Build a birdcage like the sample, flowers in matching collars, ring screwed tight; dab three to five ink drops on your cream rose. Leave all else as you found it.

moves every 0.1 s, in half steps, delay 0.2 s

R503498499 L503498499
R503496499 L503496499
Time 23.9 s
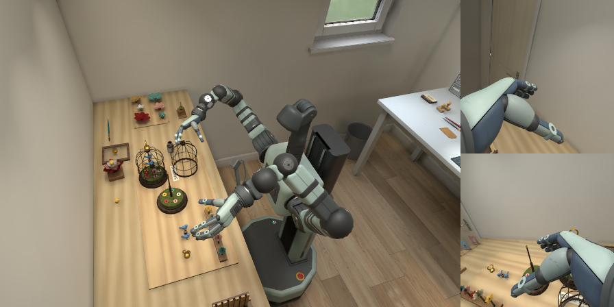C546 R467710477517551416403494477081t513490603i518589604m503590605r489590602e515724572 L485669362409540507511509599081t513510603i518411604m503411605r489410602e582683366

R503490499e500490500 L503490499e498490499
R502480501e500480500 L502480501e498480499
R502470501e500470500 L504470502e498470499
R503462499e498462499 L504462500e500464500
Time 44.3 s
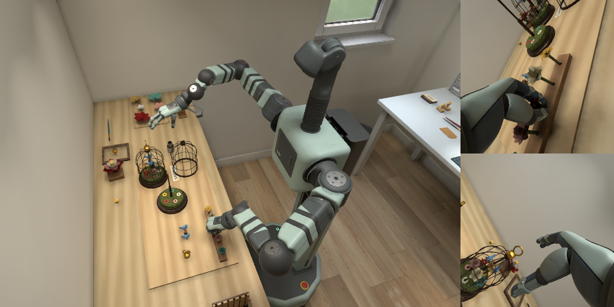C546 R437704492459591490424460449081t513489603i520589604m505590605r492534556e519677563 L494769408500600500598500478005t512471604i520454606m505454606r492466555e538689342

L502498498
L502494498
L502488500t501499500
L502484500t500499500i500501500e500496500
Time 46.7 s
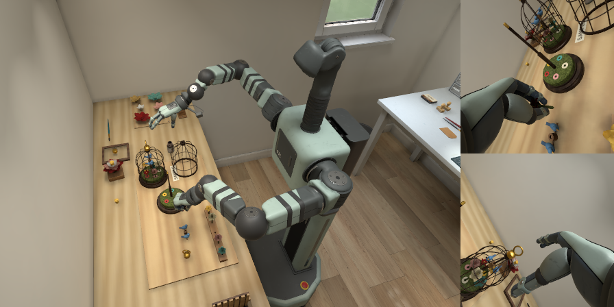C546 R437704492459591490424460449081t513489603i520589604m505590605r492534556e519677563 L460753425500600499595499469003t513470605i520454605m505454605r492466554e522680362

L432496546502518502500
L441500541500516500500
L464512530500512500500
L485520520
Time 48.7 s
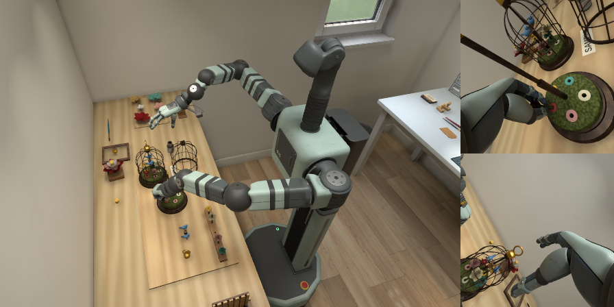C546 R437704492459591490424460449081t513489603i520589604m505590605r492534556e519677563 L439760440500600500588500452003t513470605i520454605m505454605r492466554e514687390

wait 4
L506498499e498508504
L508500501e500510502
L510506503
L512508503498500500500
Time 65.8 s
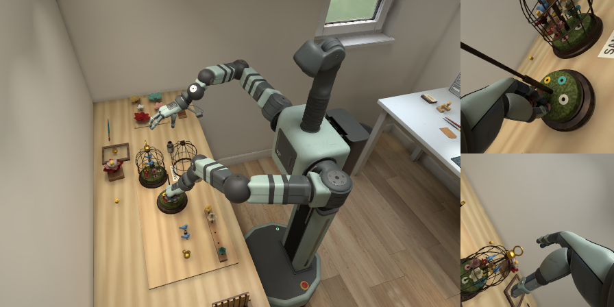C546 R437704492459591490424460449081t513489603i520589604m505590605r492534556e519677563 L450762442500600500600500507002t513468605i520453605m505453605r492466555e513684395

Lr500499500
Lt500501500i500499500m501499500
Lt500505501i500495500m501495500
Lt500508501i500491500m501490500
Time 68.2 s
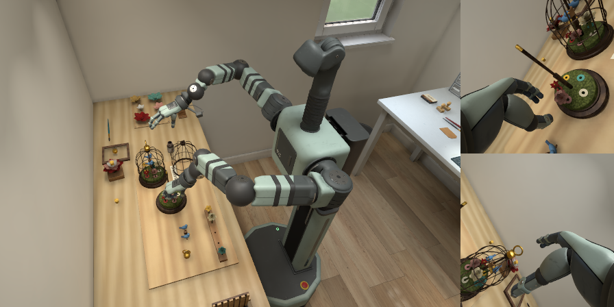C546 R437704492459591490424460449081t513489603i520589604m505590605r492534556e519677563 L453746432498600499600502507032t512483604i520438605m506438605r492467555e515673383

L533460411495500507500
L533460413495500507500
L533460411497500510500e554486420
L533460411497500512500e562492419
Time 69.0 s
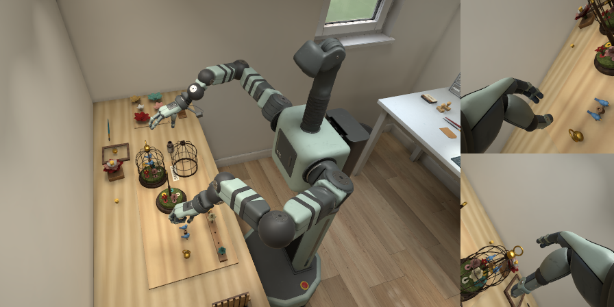C546 R437704492459591490424460449081t513489603i520589604m505590605r492534556e519677563 L466729393483598494598517505032t512483604i520438605m506438605r492467555e537663346

L533458411494500513500
L533458411494500513500
L533460411495500511500
L533460411497502510500
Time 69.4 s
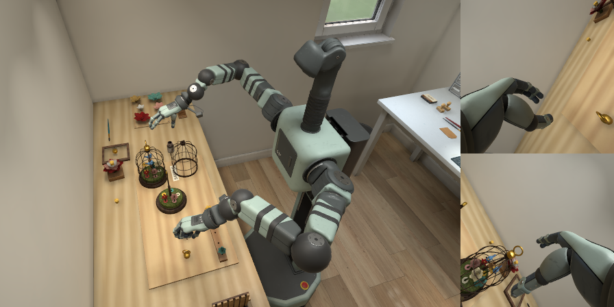C546 R437704492459591490424460449081t513489603i520589604m505590605r492534556e520677563 L472720374473596490596527503032t512483604i520438605m506438605r492467555e556664332

L531458413497502508500
L531458413497500508500
L531460415497500508500
L530462419497500508500
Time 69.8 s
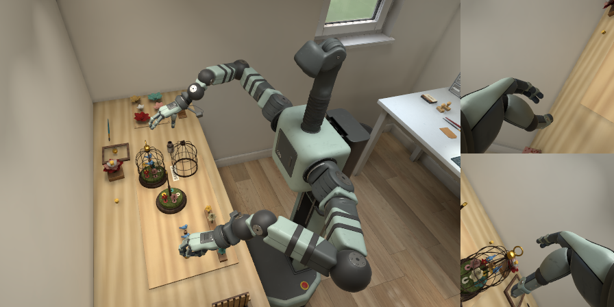C546 R437704492459591490424460449081t513489603i520589604m505590605r492534556e519677563 L479711355466593488594534502032t512483604i520438605m506438605r492467555e577668325

L524468434497500506500
L516478456498500504500
L509488479
L505496495
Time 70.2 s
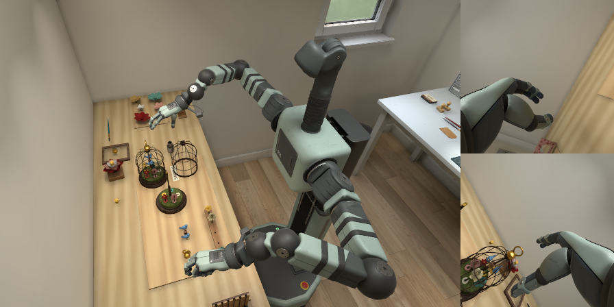C546 R437704492459591490424460449081t513489603i520589604m505590605r492534556e519677563 L485703338461591486592539501032t512483604i520438605m506438605r492467555e592674323

hold
hold
hold
hold
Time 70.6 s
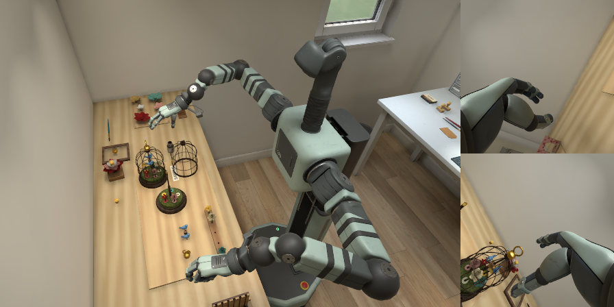C546 R437704492459591490424460449081t513489603i520589604m505590605r492534556e519677563 L485702335461591485592540500032t512483604i520438605m506438605r492467555e594675323

hold
L502500502
hold
L502500502
L502498502
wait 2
R502498496
R502500486500498498500
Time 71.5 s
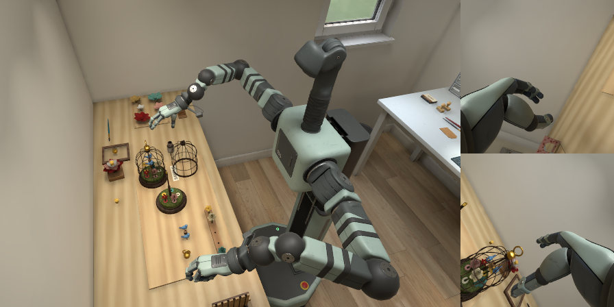C546 R437704492459591490424460449081t513489603i520589604m505590605r492534556e519677563 L485702335461591485592540501032t512483604i520438605m506438605r492467555e594675323

R502502470500494498500
R501504456500492496500
R501506442501492494500
R505510428503490494500e450486462
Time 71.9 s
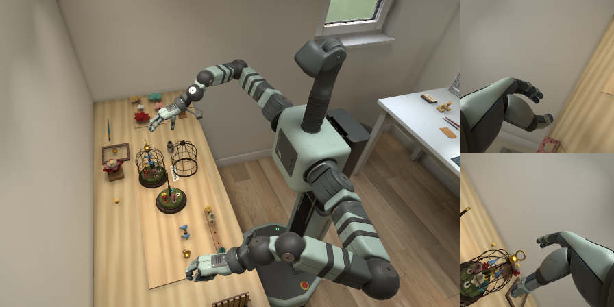C546 R437704487461591489425461447081t513489603i520589604m505590605r492534556e517676561 L485702335461591485592540500032t512483604i520438605m506438605r492467555e594675323

R508514416503486492500
R514518405503484490500
R521520394503484490500
R530524387505484491500
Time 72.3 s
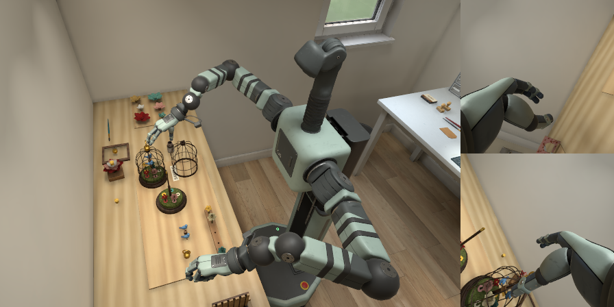C546 R438707471467594488428467439081t513489603i520589604m505590605r492534556e507672553 L485702335461591485592540500032t512483604i520438605m506438605r492467555e594675323

R539528382505482491500
R547532379505482489500
R557536378505482489500
R569540380507482489500
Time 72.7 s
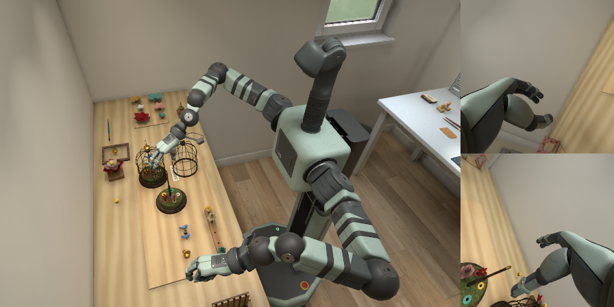C546 R445713445476596488434475429081t513489603i520589604m505590605r492534556e495667537 L485702335461591485592540501032t512483604i520438605m506438605r492467555e594675323

R579542387507482489500
R584544393507480489500
R589544400507482491500
R594544411507484491500
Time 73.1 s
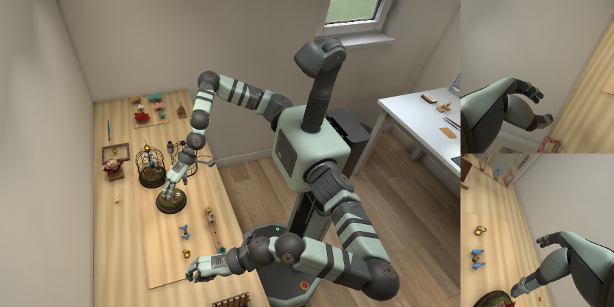C546 R460723419486599491443485420081t513489603i520589604m505590605r492534556e486664514 L485702335461591486592540501032t512483604i520438605m506438605r492467555e594675323

R594542421505484491500
R591538433505486493500
R586534444505488493500
R580530456505488495500
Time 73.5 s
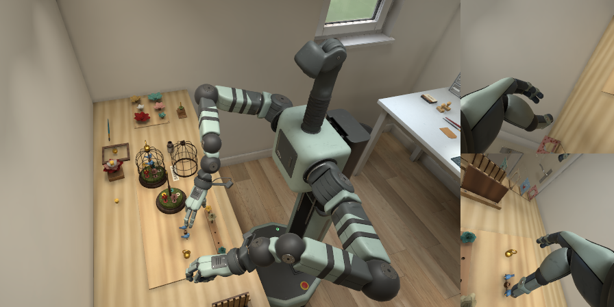C546 R481733400494600495452493412081t513489603i520589604m505590605r492534556e484665492 L485702335461591486592540501032t512483604i520438605m506438605r492467555e594675323

R571526464505490495500
R558522473502492496500
R545516481502494498500
R530510490502496498500
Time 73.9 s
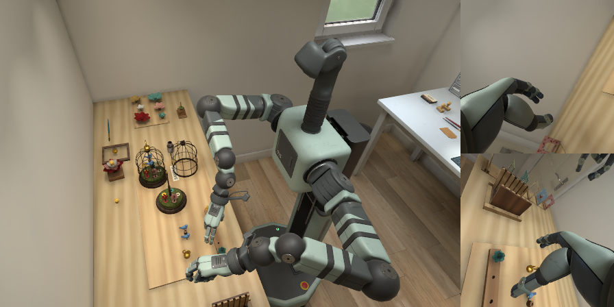C546 R497739390499600499459499409081t513489603i520589604m505590605r492534556e487667476 L485702335461591486592540501032t512483604i520438605m506438605r492467555e594675323

R517504496
hold
hold
hold
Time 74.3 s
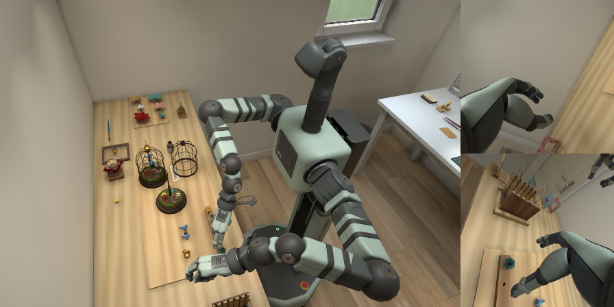C546 R502742388500600500461500408081t513489603i520589604m505590605r492534556e489668470 L485702335461591486592540501032t512483604i520438605m506438605r492467555e594675323

hold
hold
R501498504
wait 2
R500508504t500501500i500496501m500499500
R501522504t500504501i500493501m500495500
R502542502t500507501i500491501m500492500
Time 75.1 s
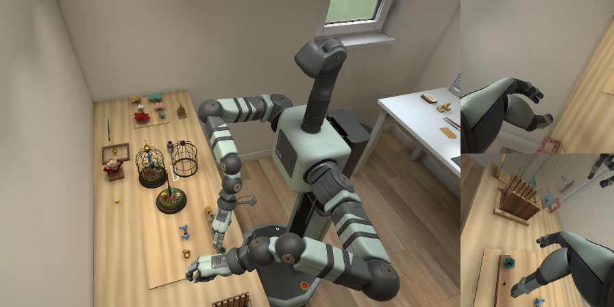C546 R502742388500600500461500408081t513489603i520589604m505590605r492534556e489668470 L485702335461591486592540501032t512483604i520438605m506438605r492467555e594675323

R502554502t500509501i500490500m500490500
R501546504t500511500i500490500m500490500
R501530504t500511500i500489500m500489500
R501514504t500511500i500489500m500489500
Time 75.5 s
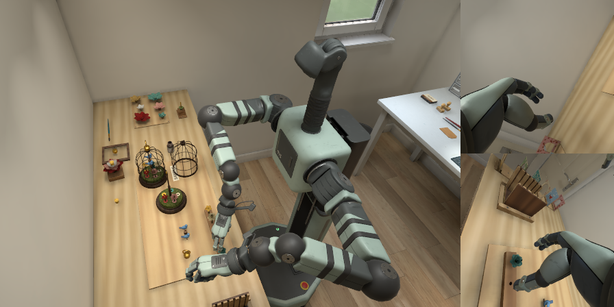C546 R502751388500600501461500408067t513498605i520577606m505580605r492534556e488673469 L485702335461591486592540501032t512483604i520438605m506438605r492467555e594675323

R502502502498500500500t500511500i500496500m500489500
Rt500505500i500496500m500495500
Rt500504500m500496500
Rt499500500i500499500m500499500
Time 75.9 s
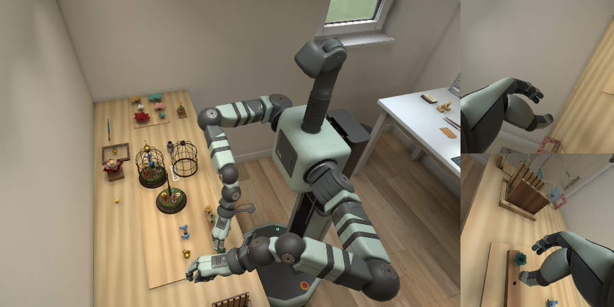C546 R502754388500600500461500408042t513512605i520566606m505566605r492534556e488675469 L485702335461591486592540501032t512483604i520438605m506438605r492467555e594675323

Rt500508499i500496499m500495499r500500498
R500504500t500501500i500499500m500499500r500500499
R501518494
R501534490500498502500t500499500
R501544492e502538486
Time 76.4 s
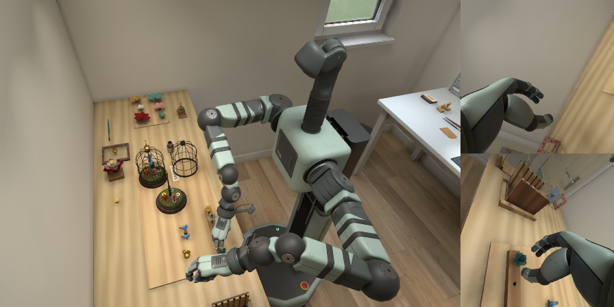C546 R502755388500600500461500408034t513516604i520563605m505563605r492534555e488676469 L485702335461591486592540501032t512483604i520438605m506438605r492467555e594675323

R500544496500500500500
R500540500
R500532502
R502520502
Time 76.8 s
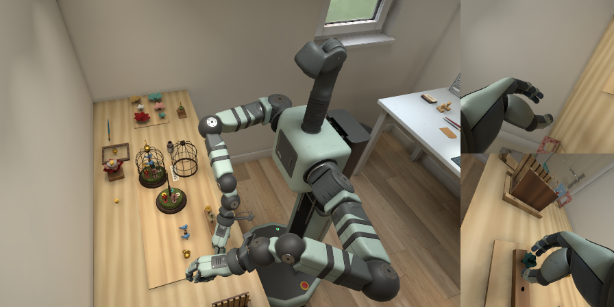C546 R502764386500600500462500407035t513515604i520564606m505564605r492534555e489682467 L485702335461591486592540501032t512483604i520438605m506438605r492467555e594675323

R504512502
hold
hold
R500498502i500499500m500499500
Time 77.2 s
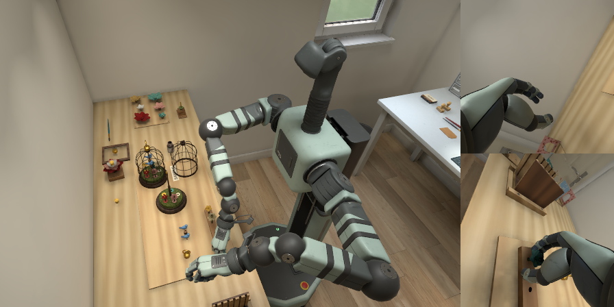C546 R502769386500600500462500408035t513516604i520564606m505564605r492534555e489686466 L485702335461591486592540501032t512483604i520438605m506438605r492467555e593675323

Rt500504500i500495500m500496500
Ri500494500m500495500
Rt500504500i500494500m500495500
Rt500504500i500495500m500495500
Rm500496500
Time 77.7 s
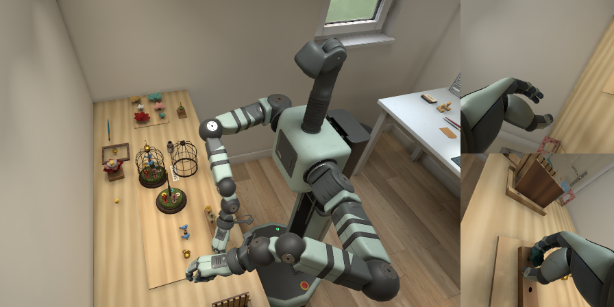C546 R502769386500600500462500408028t513519604i520559606m505560605r492534555e489686466 L485702335461591486592540501032t512483604i520438605m506438605r492467555e594675323

Rt500503500
Rt499500500
Rt500499500
R502500502t500502500
R502502502t500501500i500499500m500499500
R502504502
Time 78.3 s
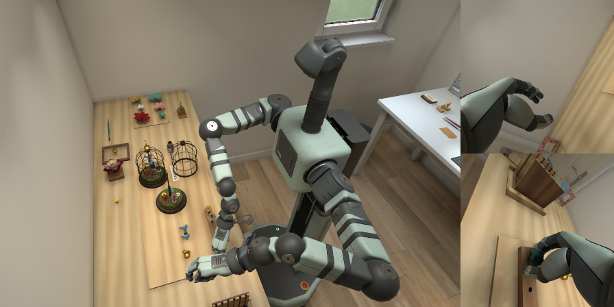C546 R502769386500600500462500408021t512521604i520555606m505555605r492534555e489686466 L485702335461591486592540501032t512483604i520438605m506438605r492467555e594675323

R502504502t500501500i500500499m501500500
R501504504i500501500m500501500
hold
Rt500502500i500498500m500497500
Rt500504500i500495500m500495500
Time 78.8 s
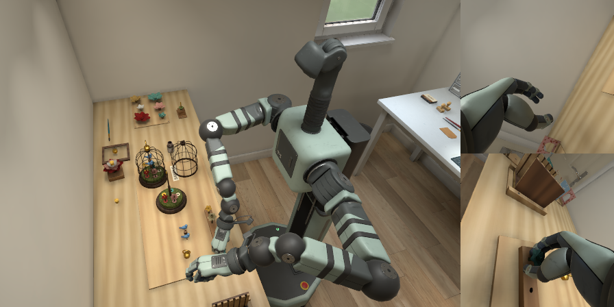C546 R502769386500600500462500408019t513523604i520554605m505555605r492534555e489686466 L485702335461591486592540501032t512483604i520438605m506438605r492467555e594675323

Rm500495500
Rt500505500i500495500m500495500
R502504502t500505500i500496500
Rt500503500i500498500
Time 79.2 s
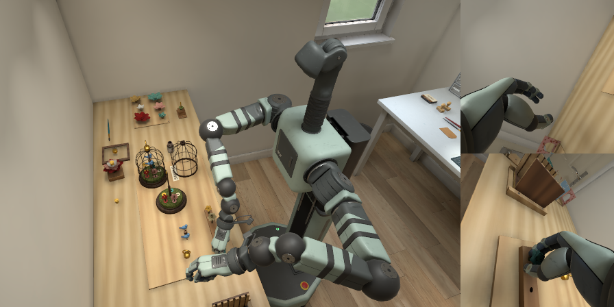C546 R502769386500600500462500408013t513525605i520551605m505550605r492534555e489686466 L486702335461591486592540501032t512483604i520438605m506438605r492467555e593675323

hold
Rt500504499i500498500m500499500
R500504502r500500499
R500502502
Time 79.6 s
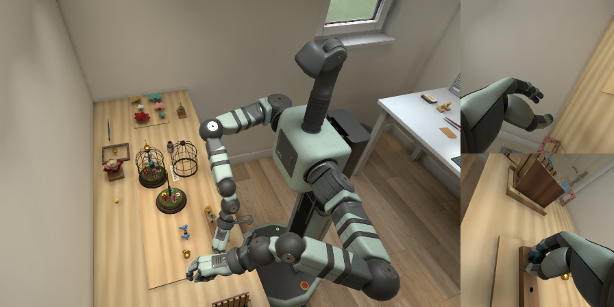C546 R502769386500600500462500408010t512525605i520548606m505547605r492534555e489686466 L486702335461591486592540501032t512483604i520438605m506438605r492467555e593675323

hold
R501500504m500499500
Rt501502500
hold
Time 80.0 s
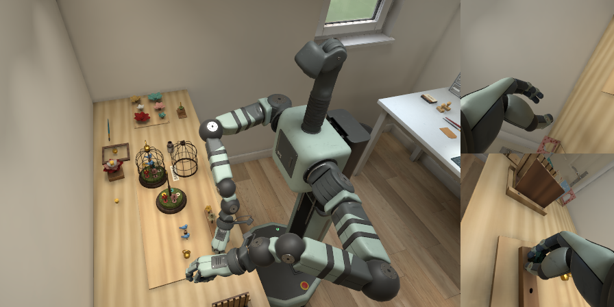C546 R502769385500600500462500408006t512528604i520546606m505547605r492534554e489686466 L485702335461591486592540501032t512483604i520438605m506438605r492467555e593675323

hold
hold
hold
hold
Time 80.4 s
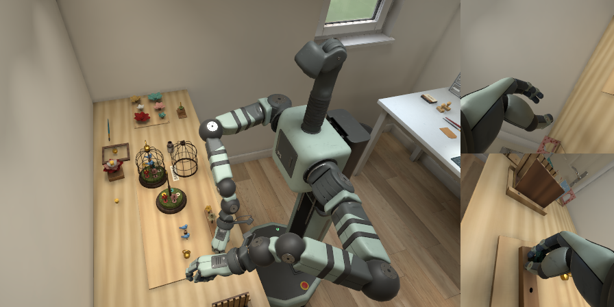C546 R502769385500600500462500408006t513528605i520547606m505546606r492534554e489686466 L485702335461591486592540501032t512483604i520438605m506438605r492467555e593675323

hold
hold
Rt500502499i500499499m500499499
Ri499498499m500498499
R500498500t500503499i499497499m500497499r500501499
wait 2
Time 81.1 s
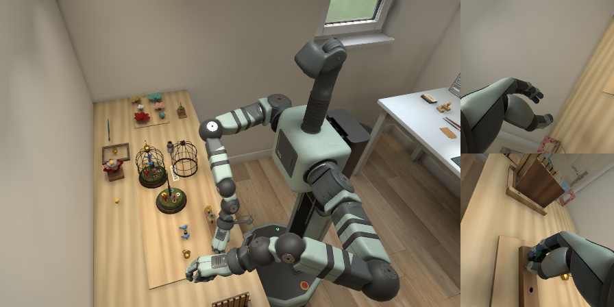C546 R502769386500600500462500408004t513529604i520546605m505546605r492534554e489686466 L485702335461591486592540501032t512483604i520438605m506438605r492467555e593675323

R502498500
hold
hold
hold
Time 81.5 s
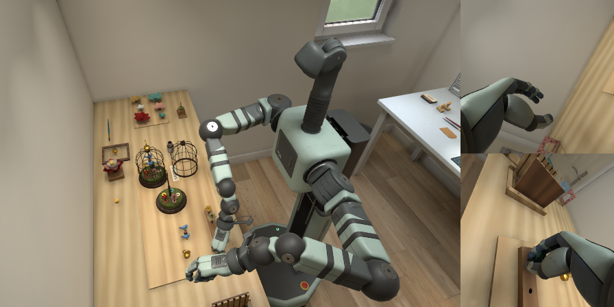C546 R502769385500600500462500408003t513529604i520545605m505545605r492535553e489686465 L485702335461591486592540501032t512483604i520438605m506438605r492467555e593675323

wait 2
R502496502t499502500i501500500
Rt499501500
R502494502t500501500m500499500
R502492502i499499500
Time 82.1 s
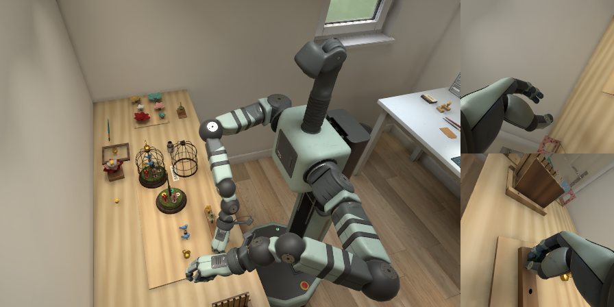C546 R502769385500600500462500408003t512530604i520545605m505545605r492535553e489686465 L485702335461591486592540501032t512483604i520438605m506438605r492467555e594675323

R502490502
R502486502m500500499
R502476502i500499500
R502468502
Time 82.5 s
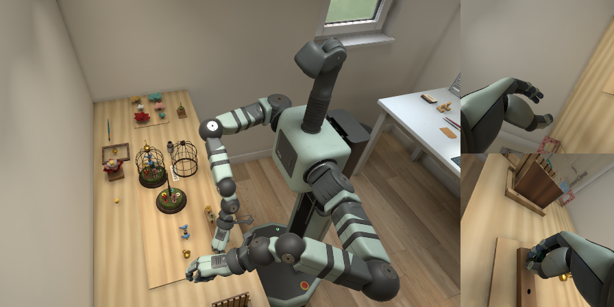C546 R502768385500600500462500408003t512529604i520546605m505545605r492535553e489685465 L485702335461591486592540501032t512483604i520438605m506438605r492467555e594675323

R502468502i500501500m500501500r500499501
R500472502e498490502
R500484502
hold
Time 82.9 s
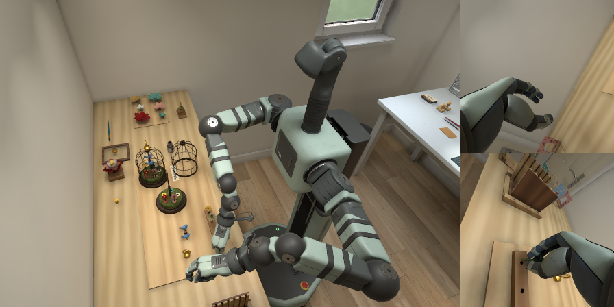C546 R502762385500600500462500408003t512530604i520545605m505545605r492534553e489681466 L485702335461591486592540501032t512483604i520438605m506438605r492467555e594675323

R502498502
Rm500501501r500500502
R501498504r500500501
R504496515500502500500
